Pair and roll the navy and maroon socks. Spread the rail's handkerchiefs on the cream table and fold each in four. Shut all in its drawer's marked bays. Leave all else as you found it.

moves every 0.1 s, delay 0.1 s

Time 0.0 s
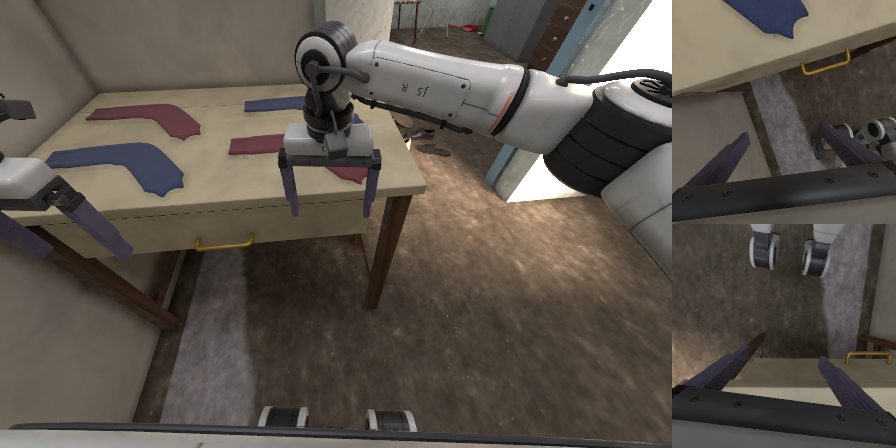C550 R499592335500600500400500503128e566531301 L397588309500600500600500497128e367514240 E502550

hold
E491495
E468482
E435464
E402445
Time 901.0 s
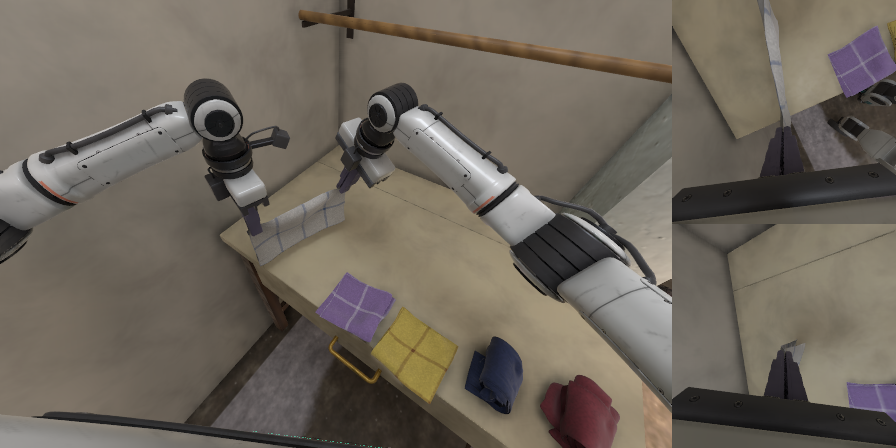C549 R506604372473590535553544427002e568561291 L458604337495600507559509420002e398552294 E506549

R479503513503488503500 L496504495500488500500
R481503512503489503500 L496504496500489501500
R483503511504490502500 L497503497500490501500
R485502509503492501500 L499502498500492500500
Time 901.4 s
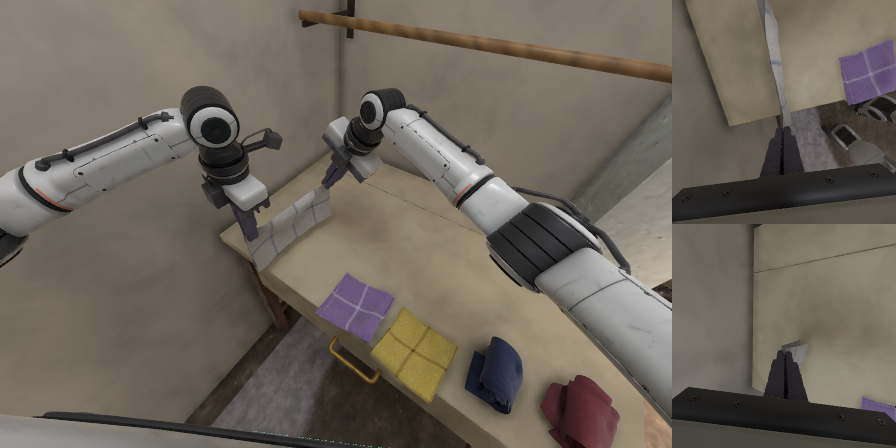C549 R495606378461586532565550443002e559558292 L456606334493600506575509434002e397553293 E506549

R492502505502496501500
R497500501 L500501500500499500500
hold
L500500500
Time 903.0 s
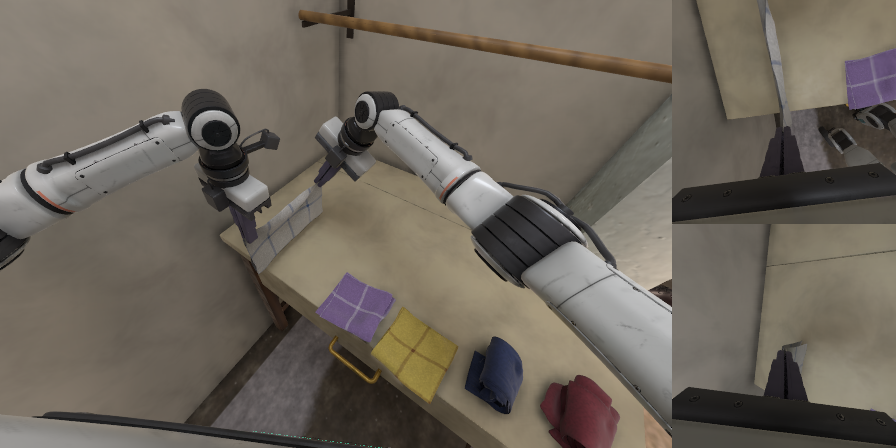C549 R491606381458585532568553449002e555556293 L456606334493600505580509440002e397553292 E506549

R501510500 L500510499501500501500
R501512500 L501512499
R502511499500500501500 L502511498501500501500
R504510497 L504509497502500502500
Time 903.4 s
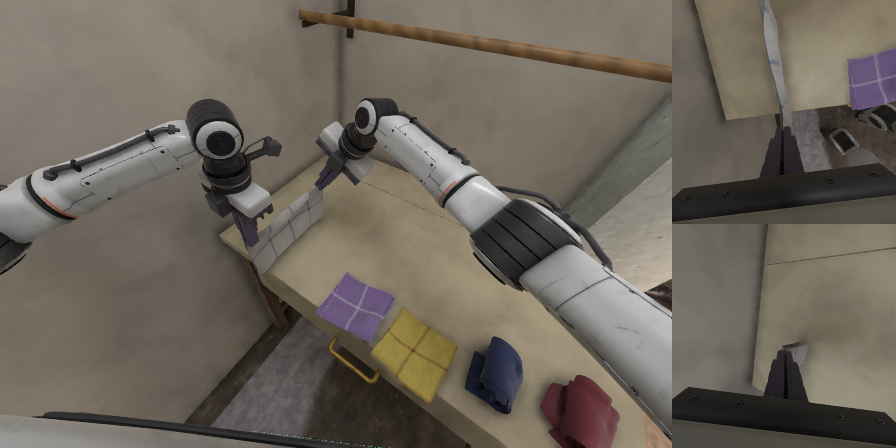C549 R491610381458585532568553449002e555557292 L456610333492599506579510440002e397555292 E506549

R507509495501499501500 L507508495502500502500
R510508493501499501500 L510508493502500503500
R512507491501500502500 L512508491502500503500
R513508490 L513508490502500503500
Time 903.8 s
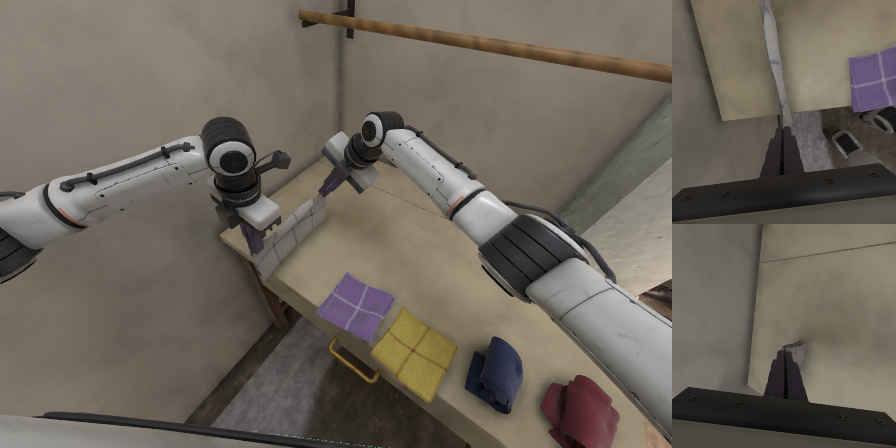C549 R494614378456584533567555450002e560563291 L459614331488599509579515441002e399557293 E506549

R513510490501500502500 L512509490502500503500
R512511491 L512510491502500503500e510499506
R512512491501500501500 L512512492502500503500e511495508
R511512491501500501500 L512512492502500503500e511499507
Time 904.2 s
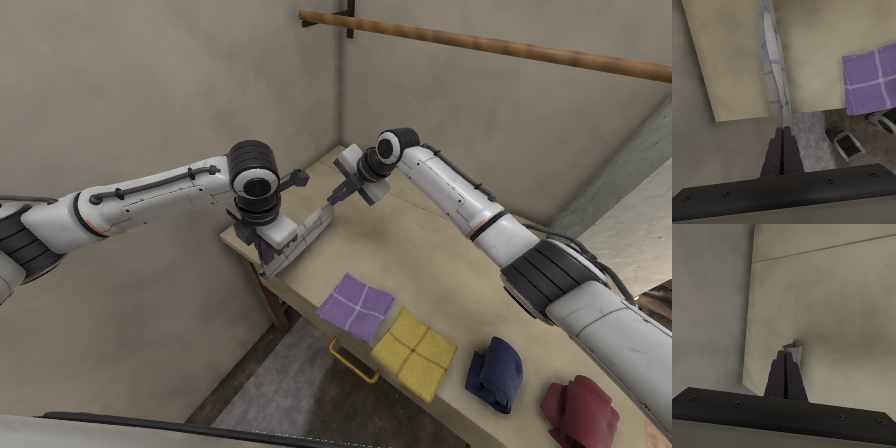C549 R500618374454582534566557451002e569570287 L464618327484598512578520441002e404559295 E506549

R512513491501499502500 L512513491502500502500
R511513492 L511513492502500502500
R511514492500500501500 L511514492502500502500
R511514492501500501500 L511515492502500502500
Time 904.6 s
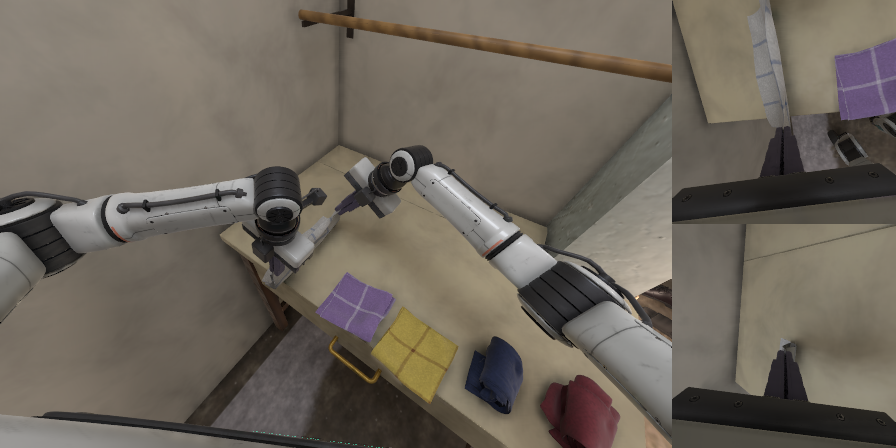C549 R505623370452581535565559452002e575576282 L469623323480597515577525442002e409560297 E506549

R511514493501500501500 L511514492502500502500
R510514493501500501500 L510513492502500503500
R509514492501500501500 L509514493
R509513493 L509513493501500502500
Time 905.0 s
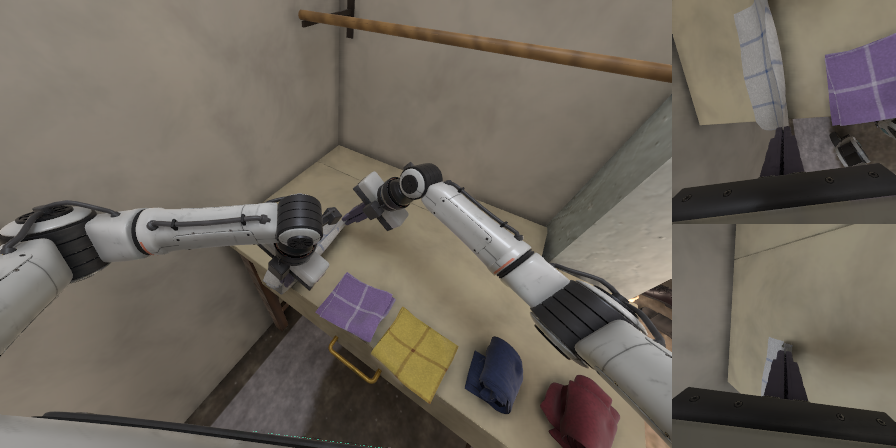C549 R509630367451580536564561452002e580581278 L474630320476595518576530443002e415564298 E506549

R510512493500500501500 L509512493502500502500
R509511493500500502500 L509512493502500502500
R509510494501500501500 L509511494
R508509494501500501500 L509509495501500501500
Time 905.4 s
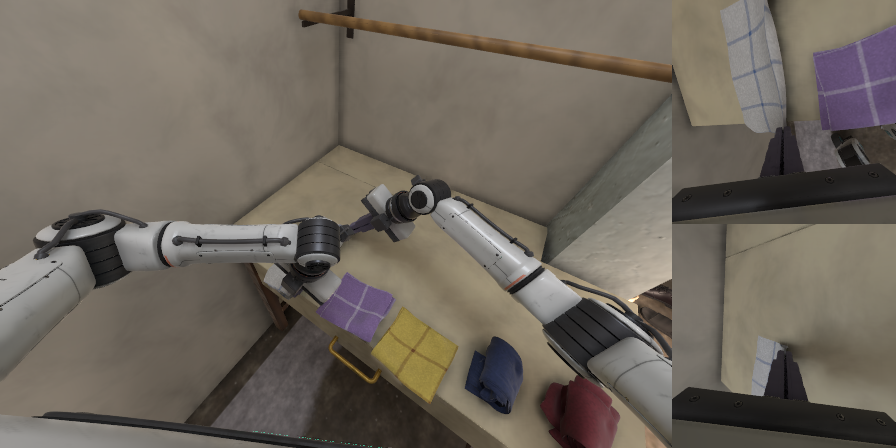C549 R514635364450578537562562453002e584584273 L478635317473594521575534444002e421568298 E506549

R508508494 L508507494501500502500
R507506494 L508505494501500502500e512500502
R506503495 L506503495501500501500e510496504
R504502497 L504502497e505497503
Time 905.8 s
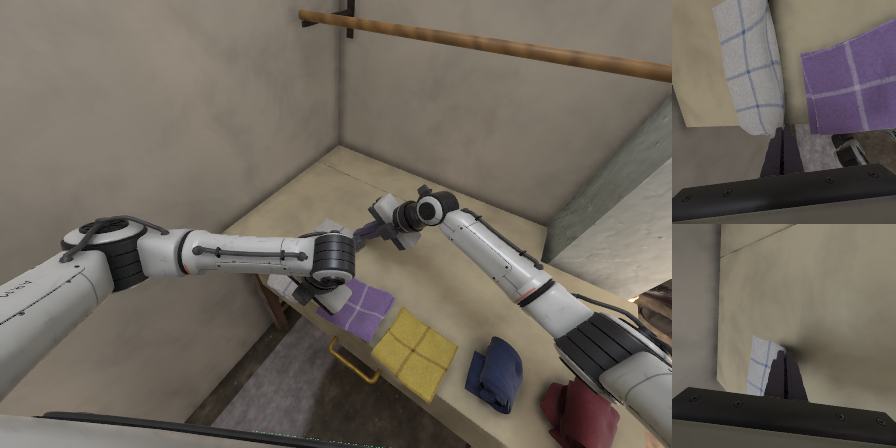C549 R517639361449577538562563453002e587586270 L482639314471593522575536444002e426570299 E506549

hold
R500500500501500501500
hold
hold
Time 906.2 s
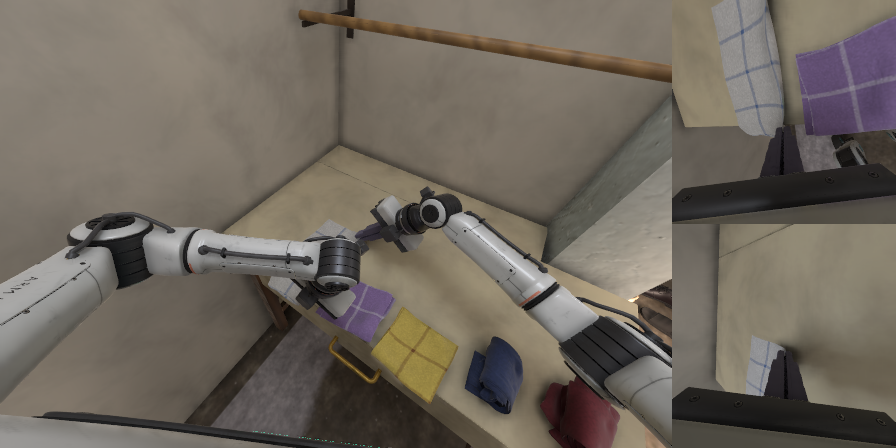C549 R518639360449577538562563453002e589587269 L483639313471593522574537444002e428569299 E506549

hold
hold
R500499500500500500510 L500499500501500501506
R500498500500500500515 L500499499501500501515e503494503
R501498500 L501499499
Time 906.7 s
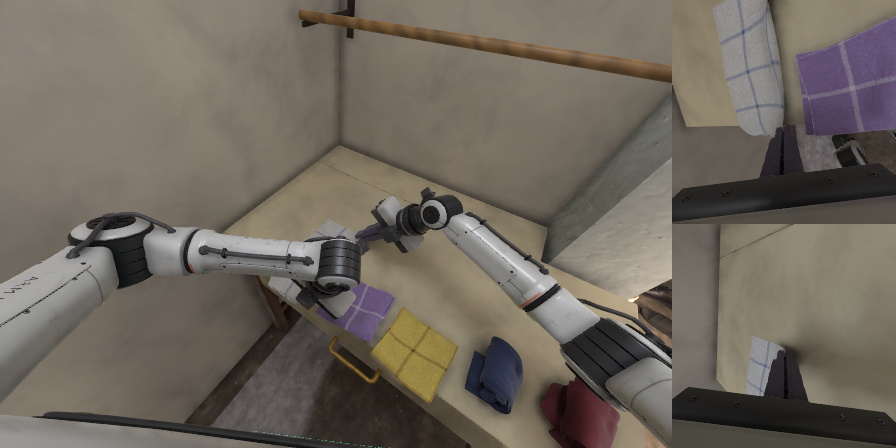C549 R518639360449577538561564454002e589587268 L483639313470593523574538445002e428569299 E506549

R501498499500499500522 L502498499500500500514
R501498499
R501498500 L501499499e502494503
hold
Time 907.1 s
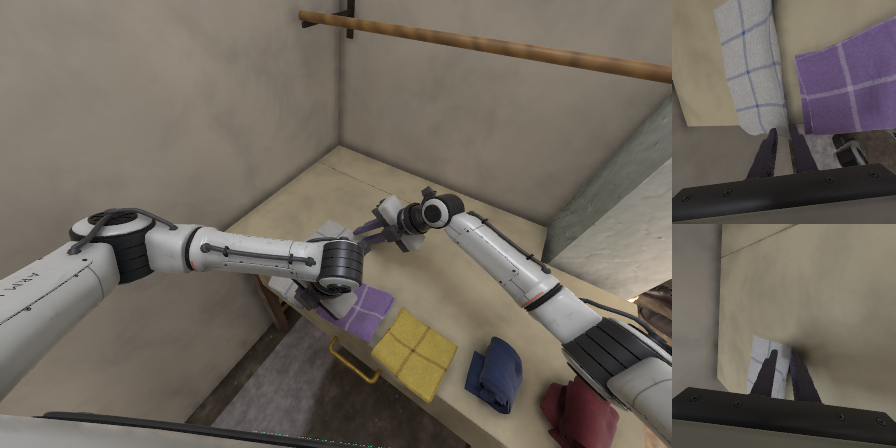C549 R518638360448577538562564454024e589586268 L483639313470592523574538445024e429568300 E506549

L500499500
hold
hold
R502496498 L501496499e502495503
R503493497501501500503 L503492498500500500503e504491505
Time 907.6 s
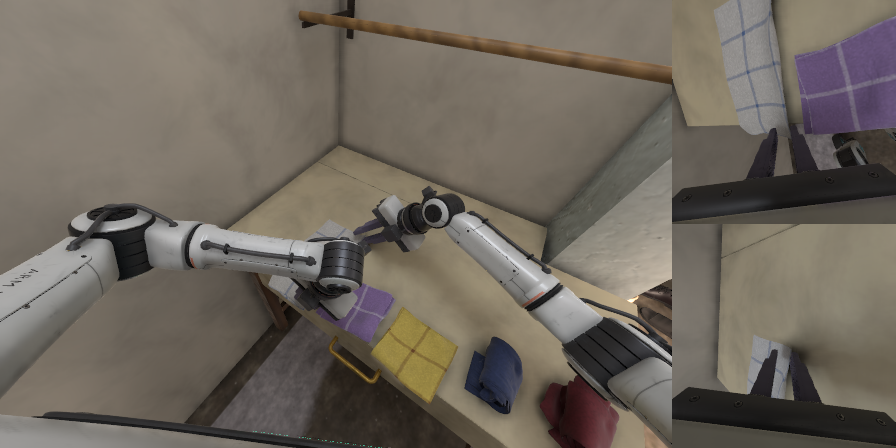C549 R519638360448577538562564454024e589586268 L483638313470593523574538445024e429566301 E506549

R504491497 L504490498e505489505
R503490497500500500505 L503489498499500500505e504489505
R503488498500500500500 L502488499e503488505
R503488498500501500504 L501488499499500500504e502487505
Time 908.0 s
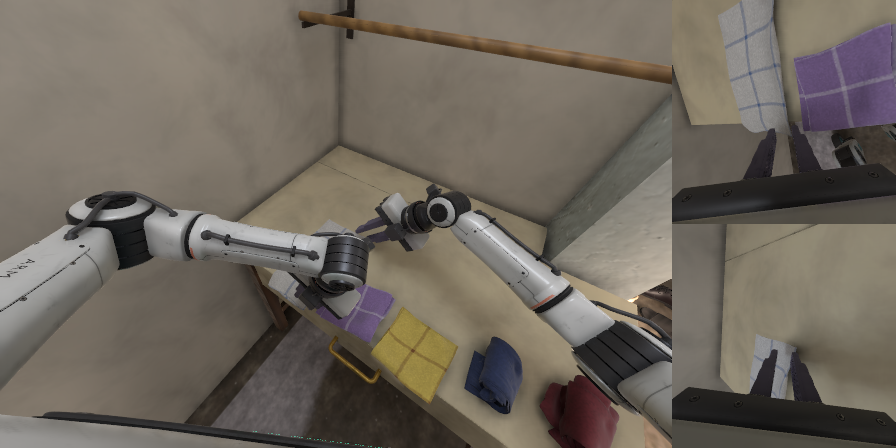C549 R520634359449577539561564454029e592586267 L484634312470593523574538444029e430562303 E506549

R502488497498504501500 L500488500498505500500e499481506
R499488496495507503504 L499489502497510499504e494476506
R495486493494510504500 L495489505496513499500
R492486490493511504504 L491488507495515499504
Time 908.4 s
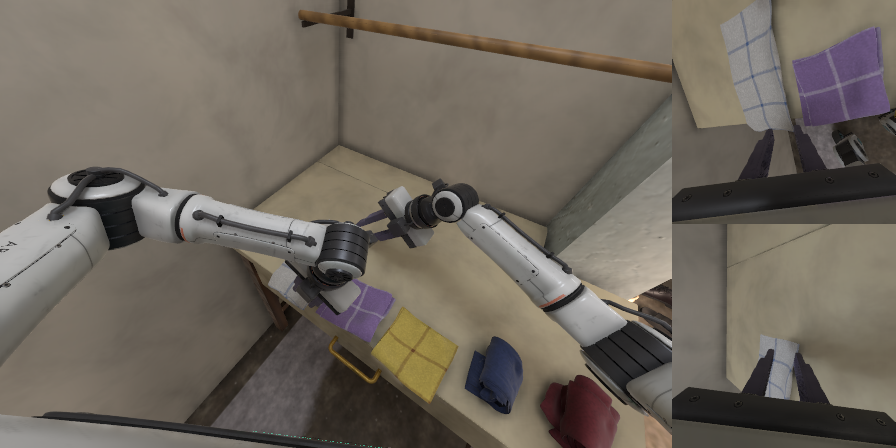C549 R521629357449577539557564448037e594585267 L485629312472593523570536438037e430553306 E506549

R488486486493511504500 L488488509495517499500
R485485484493512504504 L485489512495517499504
R483487481493512504500 L483490513495517499500
R481489480492512504504 L482491513495517499504
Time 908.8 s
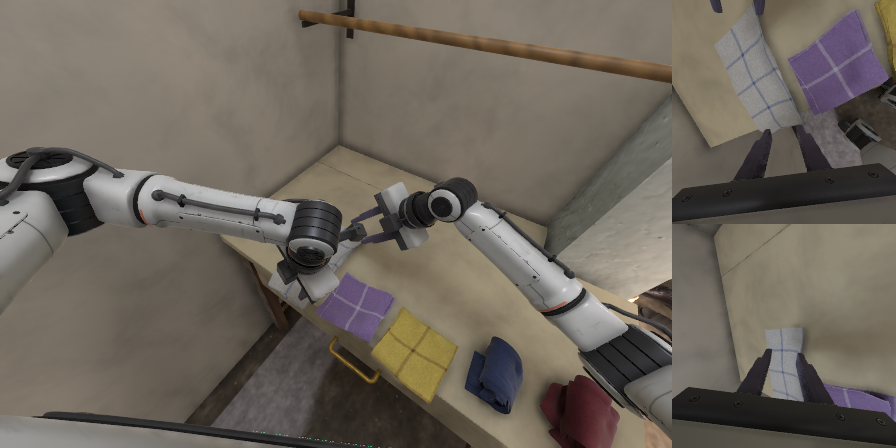C549 R516622352452578540543561433045e593586266 L479624316479595522552530420045e419547305 E506549

R480492479492512505500 L482493513495517499500
R480494480493512505500 L482496513495517499500
R479497481495511507500 L482498512499517500500
R479499482497511510500 L482499511502517502500
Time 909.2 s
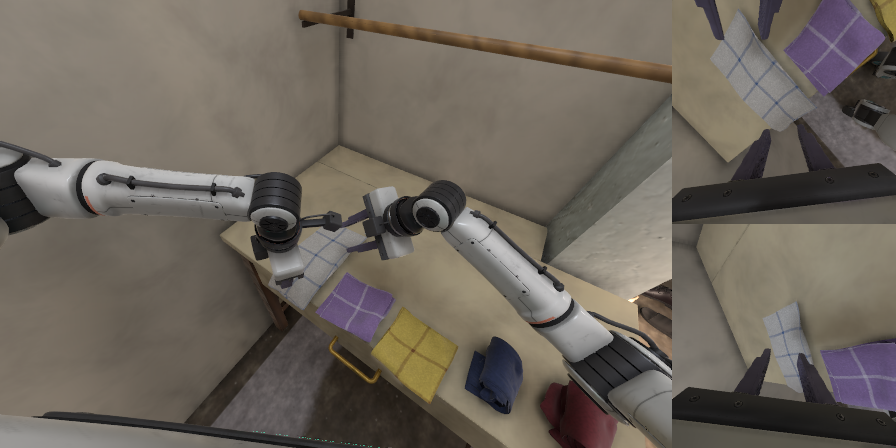C549 R507618343454579540525555420049e589590265 L472621322486597519530522407049e407543301 E506549

R478499482498510511500 L483500511504517503500
R476499483499510511500 L483500511505516503500
R475500483500509511500 L482500510505516502500e481492488
R475501483500509511500 L482500508504515502500
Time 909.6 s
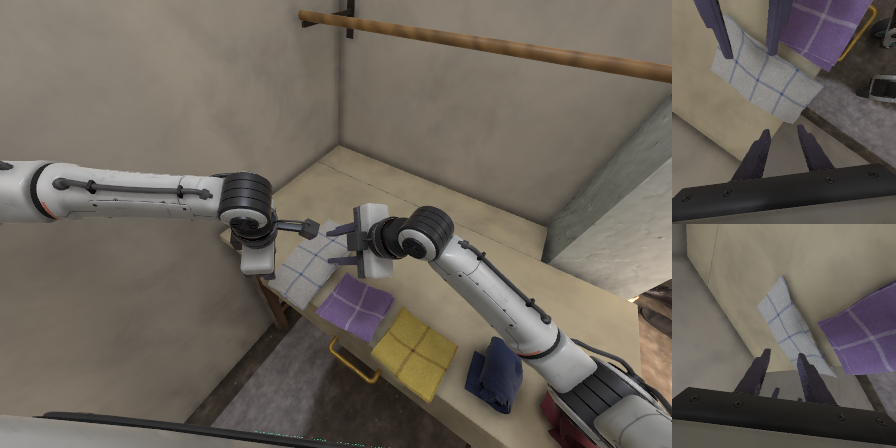C549 R497618335449573546503555416049e584597258 L464621327489596527505527404049e399541296 E506549

R476502484500508510500 L483500507504514502500
R476502485500508509500 L484501508504513502500
R477503486500507509500 L484501507504512502500
R479504487500506508500 L485501506504511502500
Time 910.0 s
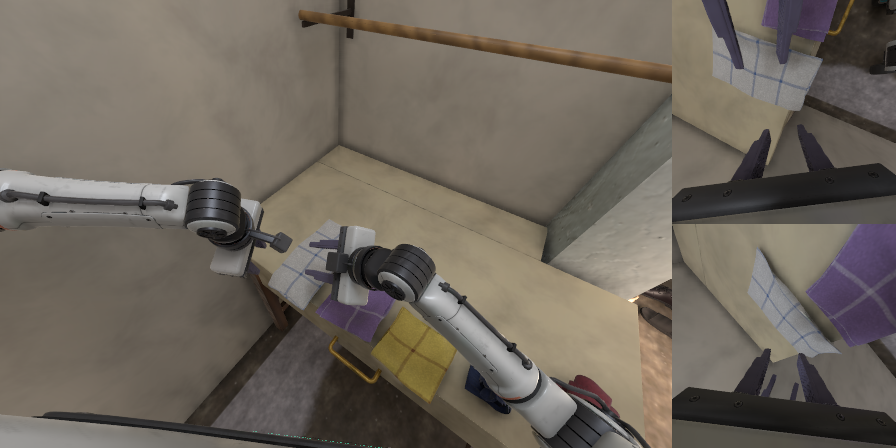C549 R487618328445564553483553417049e578604248 L456621331493593535483533407049e390539290 E506549

R481504488500506507500 L487501505503509502500
R484504490500505506500 L490502504502508501500
R491503494499503503500 L494501502
R497501498
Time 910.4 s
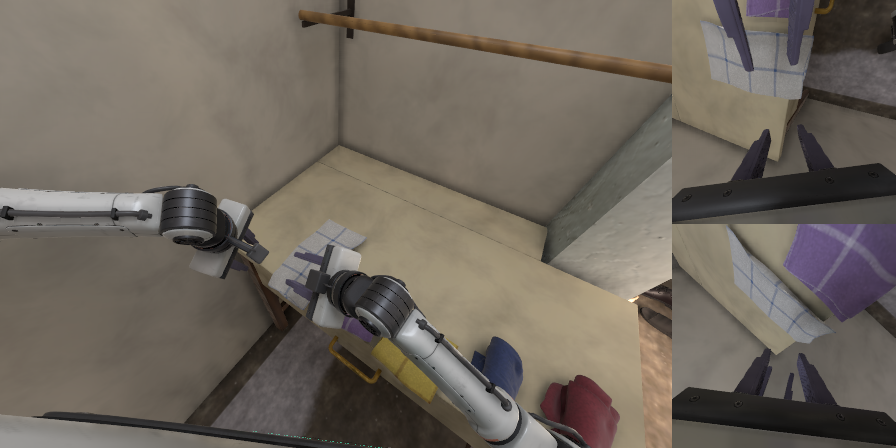C549 R478620323443558558470551419049e571609239 L451621333496592540468537413049e384539284 E506549

R500500500500500500500 L500500500500500501500
hold
hold
B499500499
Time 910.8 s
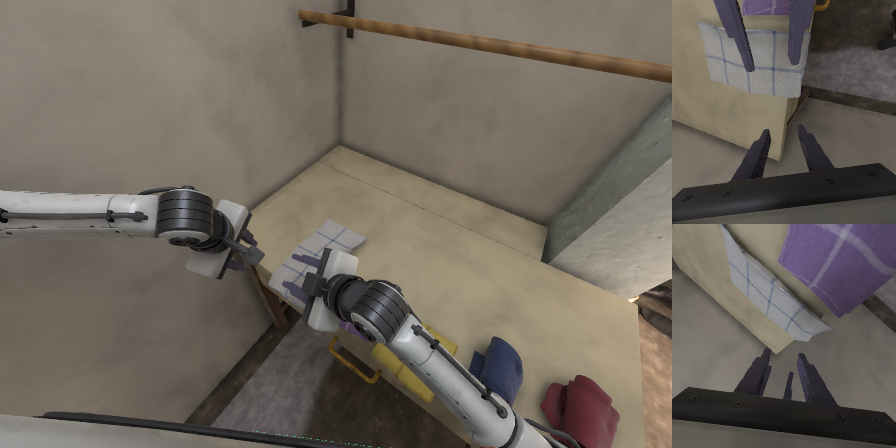C549 R477620322443558558469550419049e570609238 L450621333496591540467537413049e384539284 E506549

B493500489
B481500471
R501499499 L501499499 B470501455
L502498499 B465502448
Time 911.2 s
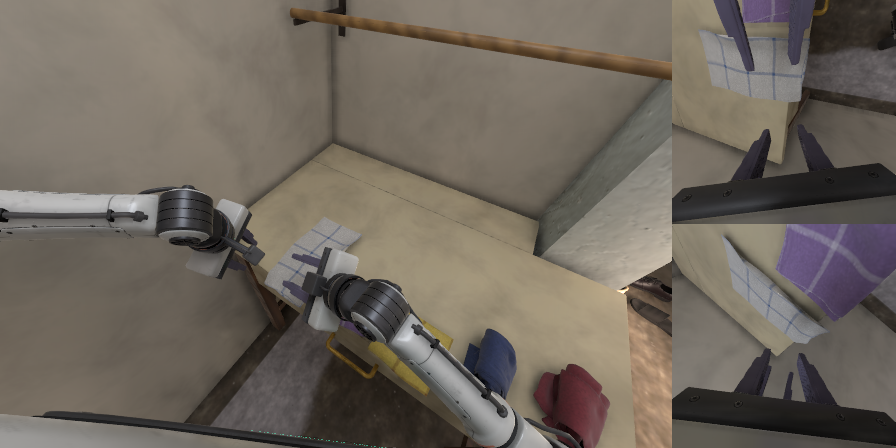C549 R477620322443558558469550419049e570609238 L450622333496592540467537413049e384538283 E506549

B468502451
B476501463
B488500482
L499501500
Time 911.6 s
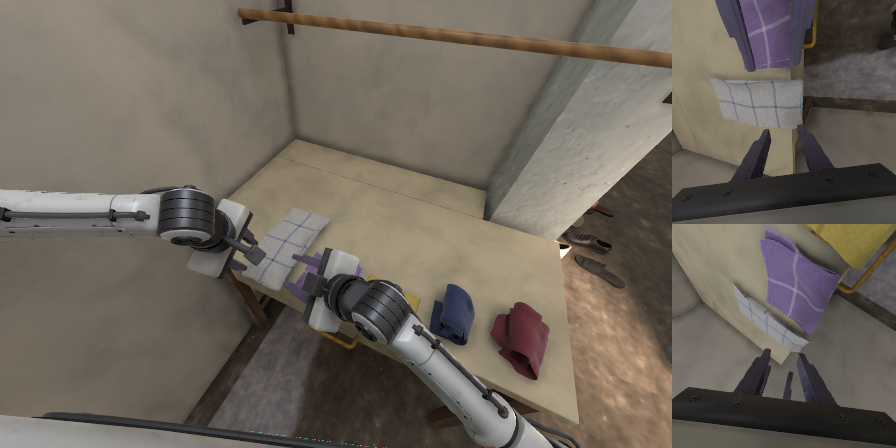C549 R477620322443558558469550419049e570609239 L450621333496591540467537413049e384539285 E506549

R499501501
hold
hold
hold
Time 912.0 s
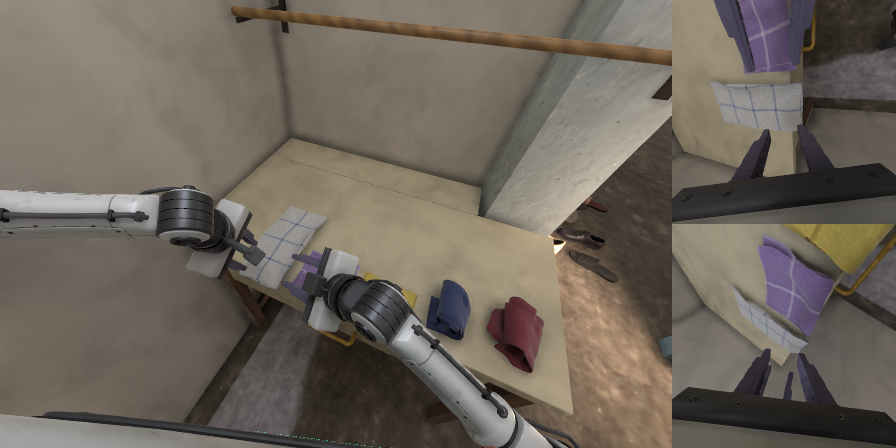C549 R477620322443558558469550419049e570609238 L450621333496591540467537413049e384539284 E506549

hold
R497503497503500499500 L496503498503500499500
R493505494506501498500 L493505496507501497500
R491506492507501497500 L491507494509502496500
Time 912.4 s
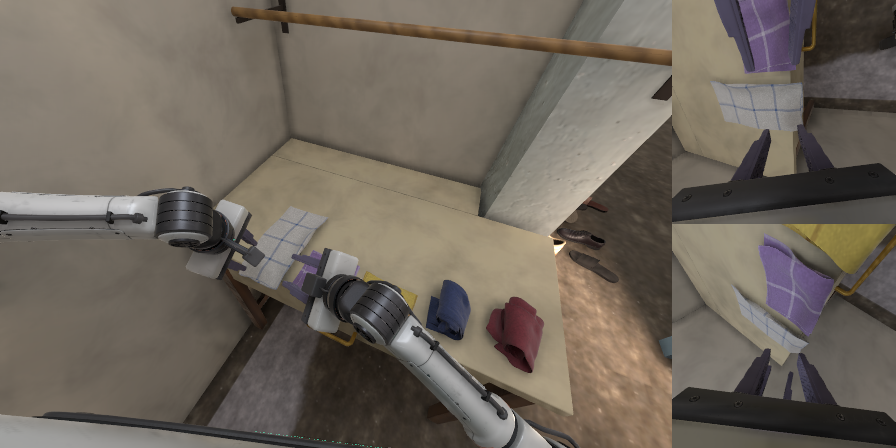C549 R477621321443557559469552420049e570609237 L449622333496591542467538414049e383539283 E506549

R491505493507501497500 L491507494510501496500
R494503495505500498500e503500501 L495504496506501497500
Re514495516
Re518492523 L500500500500500500500
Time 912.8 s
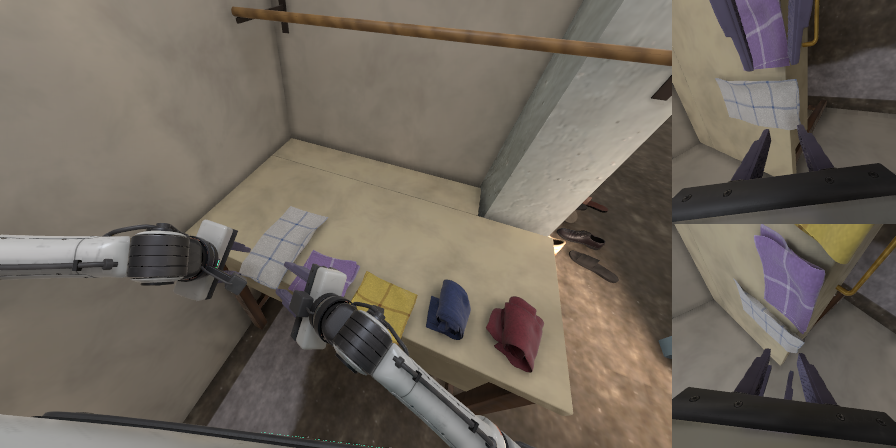C549 R473623319446554565471560426049e568610234 L446624331502585553468551420049e377542275 E506549

Re517490524
R497503498502501499500e509494514 L497503498504500499500
R492506494507501498500 L492506496509501496500
R489508492510501496500 L489508494512502494500
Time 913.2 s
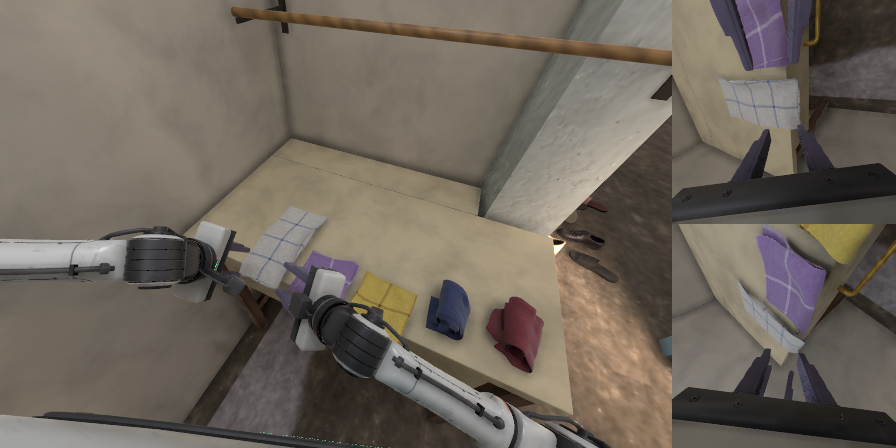C549 R473623318447553566470562427049e574607242 L446625330503584555468553421049e376542273 E506549

R489509491511501496500 L489509493514502494500
R492506494509500497500e495503494 L493507495511502496500
Re505496514 L497503498505501498500
R500500500e510490527
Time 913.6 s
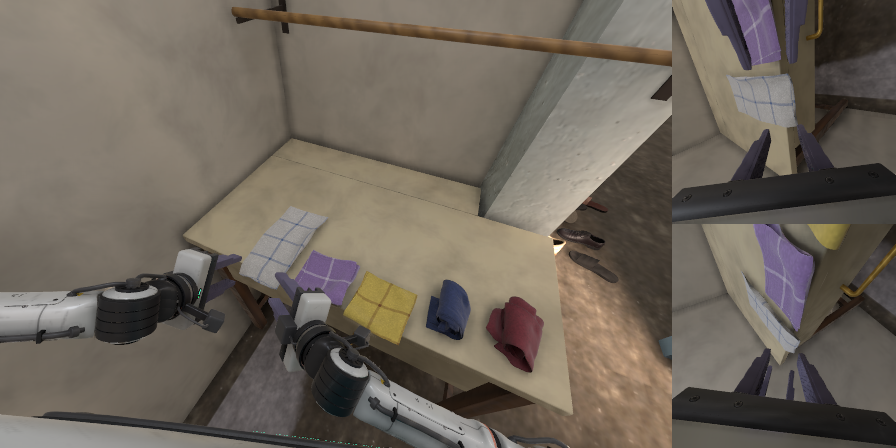C549 R469626315450545574473574438049e571609237 L442628328511572568471568433049e370545262 E506549

Re510488530 L500500501
Re509487530
R500501500500500500503e507485529 L500500500500500500503
R497504499503501498500e500491517 L497503500505501498500
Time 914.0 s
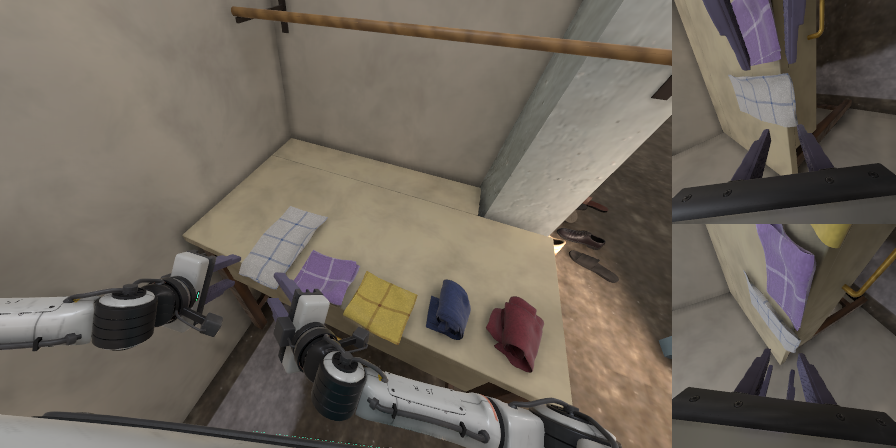C549 R468626315450544574474574438049e575604249 L441628328511571569472569433049e370545261 E506549

R493508496508501496500e491502500 L493508498511501496500
R491509495512501496500e487508490 L492510496515502494500
R492509497513501495500e487508489 L494511497516503493500
R494509499513501495500e487505491 L497511499516502493500
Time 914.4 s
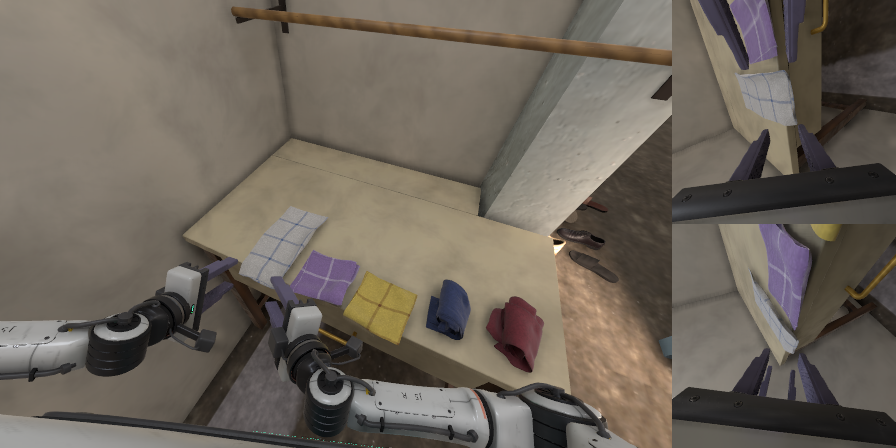C549 R466629314453538580476582447052e572604251 L439631327516560578475579444052e369548258 E506549

R496510501513501495500e488504494 L499510501516502493500
R497510502514501494500 L500510502516502492500
R497509503514500493500 L500510503516501492500
R498509503513500493500 L501509503515500493500
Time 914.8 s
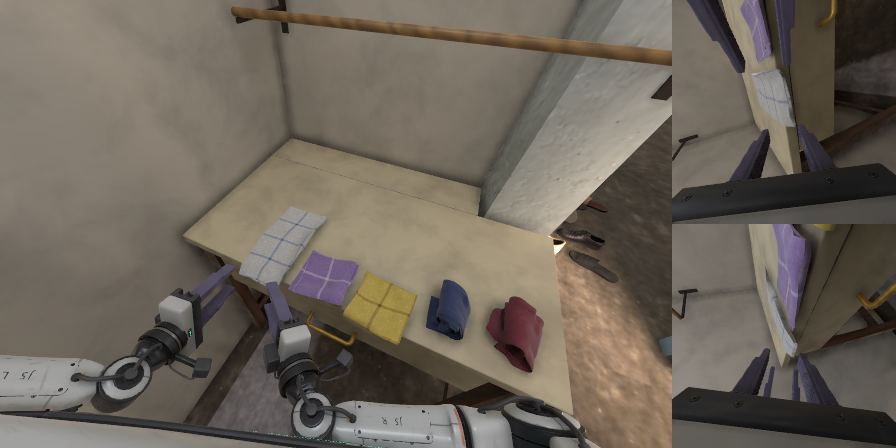C549 R464633314457524587483592466052e567606248 L438636327524537589483592466052e371556258 E506549

R498509503513500494500 L501509503514500493500
R498508503512500494500 L500509502514500493500
R498507503511500494500 L500509502513500494500
R499507503511500495500 L501508502512500495500
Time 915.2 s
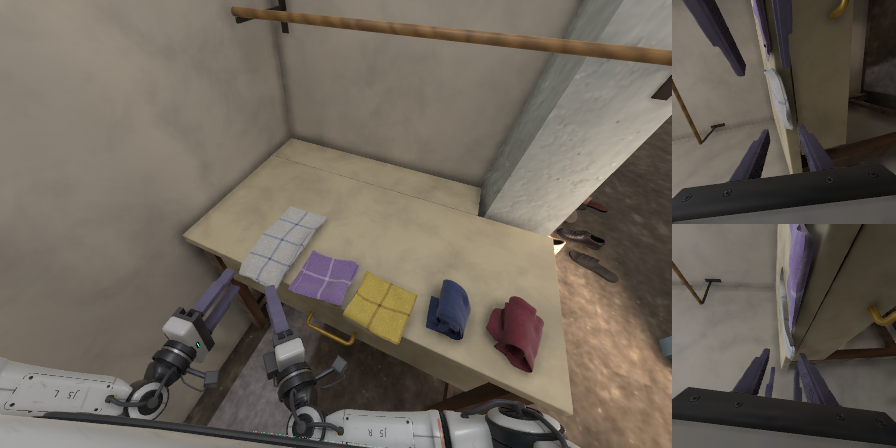C549 R463637316459511591493599485052e562606248 L438641328528513595494599488052e378569262 E506549

R499507503510500496500 L501508502511499495500e521525506
R500506503508500496500 L500507502509499495500
R500505503507500496500 L501506502508500496500
R500504502505500497500 L501504500505500498500
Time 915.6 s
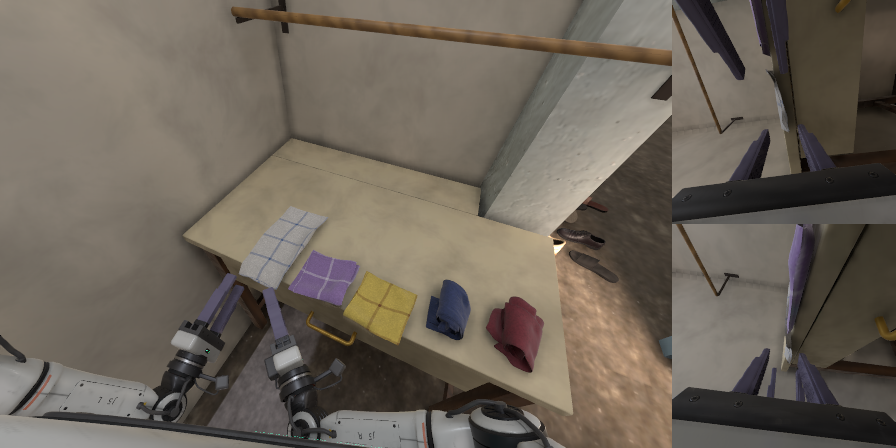C549 R463640317460500591500600500052e557606248 L438644329528495596502600505052e387580264 E506549

L500502500
L499500500500499500500
hold
hold
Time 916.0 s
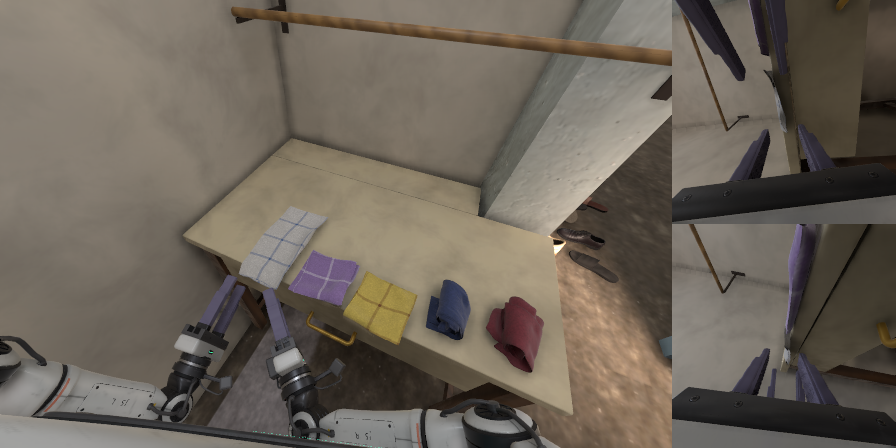C549 R462641317459496591502600505052e555606248 L438645329527490596504599510052e390583264 E506549

R500500504 L501500504
R500500508 L503499508
R500500512 L505498511501500499500
R500501514 L506498513
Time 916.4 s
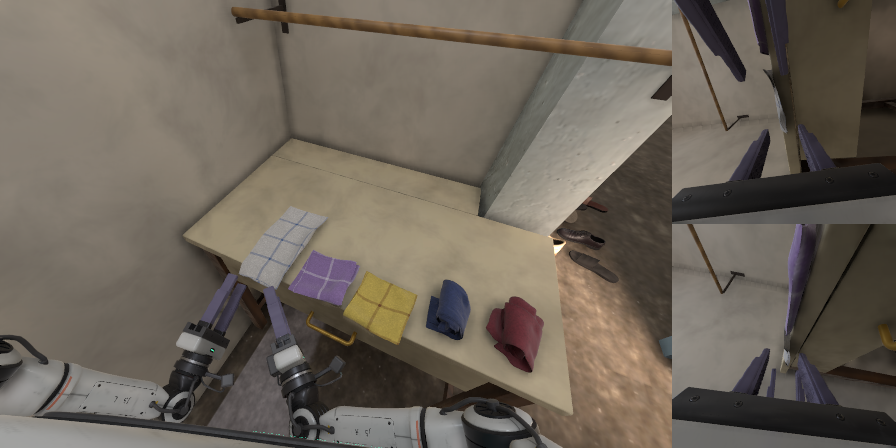C549 R463641318459497591502600505052e554606249 L439645330527490596504599510052e390583264 E506549

R500501514 L507498512
R500500512 L505498511
R500500507 L503499507
R500500503
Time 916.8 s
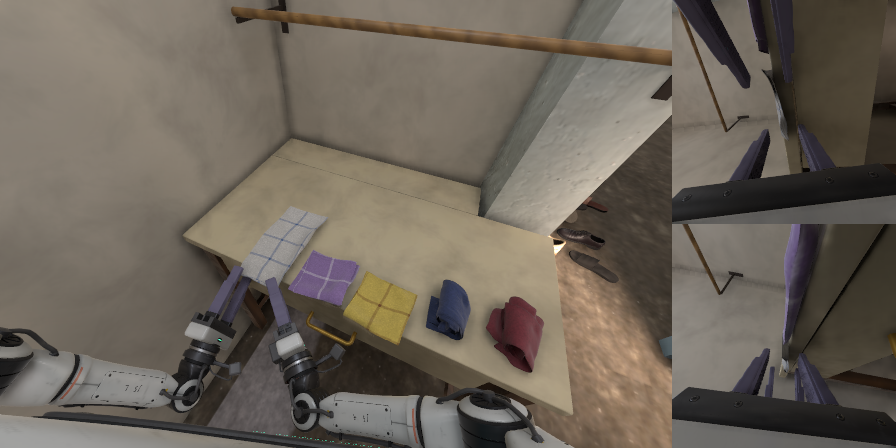C549 R463641325459496591502600505052e553605251 L441644336527489596505599510052e392584266 E506549

hold
hold
R501499499 L500498500
R501498499 L500495500501500499500
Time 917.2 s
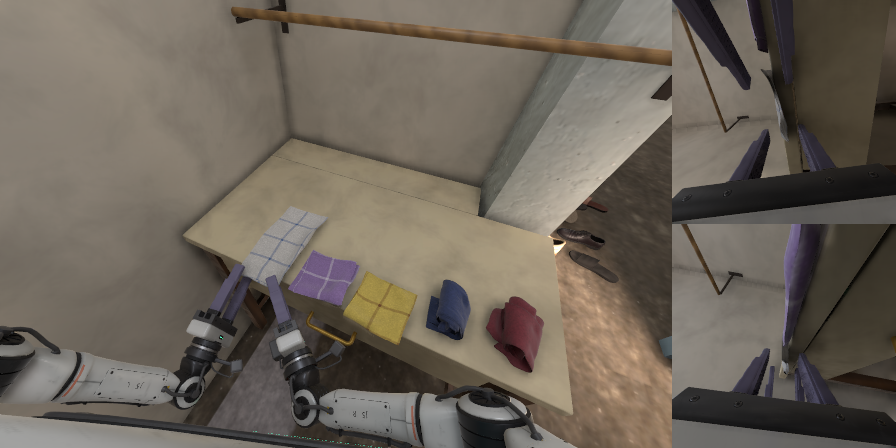C549 R463641326459497591502600505052e553604251 L442644336527489596505599510052e392584266 E506549

R500498500 L500493499
R500497500 L500493499
R500496499 L500494499
R500497499 L500494499499501501500
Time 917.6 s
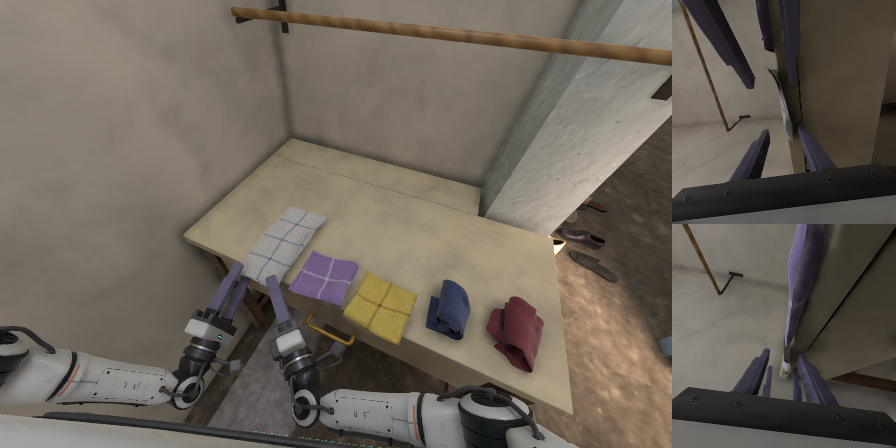C549 R463640325459497591502600505052e554604251 L442641336527488596506599511052e391582266 E506549

R499497499 L499494499
L499495499
R500499500
hold
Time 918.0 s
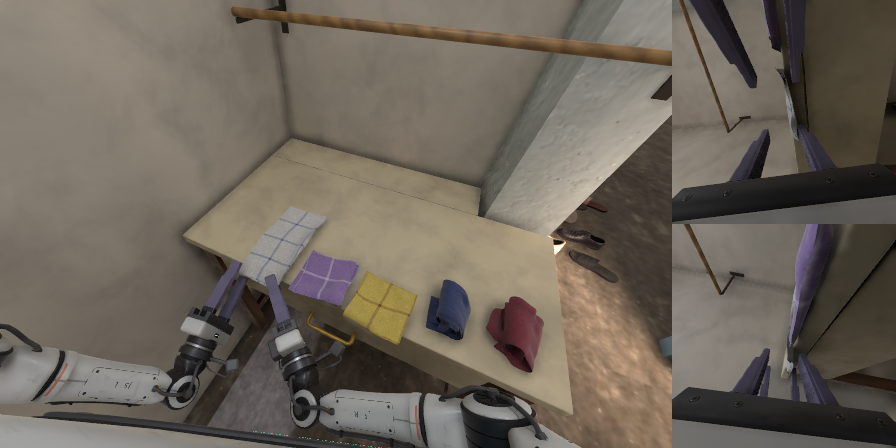C549 R463639325459497591502600505052e555605251 L442639336528489595505599510052e388580266 E506549

hold
hold
R500500501498500501484 L500501500497499502483
R500501501496500502468 L500501500494499503468
R500502501494499503500 L499501501492500504500
